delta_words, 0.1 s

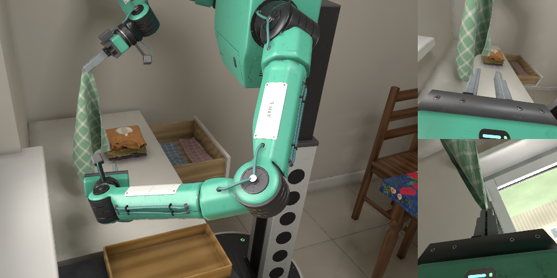R -314 398 1089, -70 57 -42, 36 -22 -91, 2. L -245 644 949, -22 17 96, 97 -2 23, 29. Base. Camera 1633, 3 49 87, 100 -7 0

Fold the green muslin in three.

R left 1 away 1 ccw 5 close 1 L left 1 away 4 tipaway 1 cw 1 B500500500
